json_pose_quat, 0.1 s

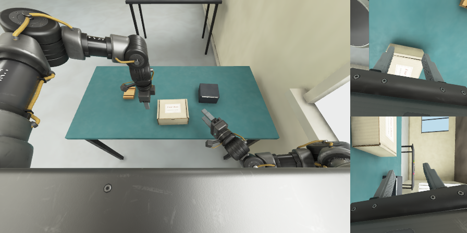R 442 -146 157, 85 52 -13, 3 21 98, 60. L 521 141 163, 4 5 -100, 100 3 4, 60. Base. Head 0 60. Camera 116 0 716, 50 0 -87, 0 -100 0
{"right": {"position": [0.442, -0.146, 0.157], "rotation": [0.367, 0.313, 0.684, 0.547], "gripper": 0.060}, "left": {"position": [0.521, 0.141, 0.163], "rotation": [0.004, -0.696, -0.717, -0.030], "gripper": 0.060}, "base": [0.000, 0.000, 0.000], "head": [-0.001, 1.052]}

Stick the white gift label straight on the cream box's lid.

{"left": {"position": [0.519, 0.160, 0.168], "rotation": [0.007, -0.697, -0.717, -0.029]}}
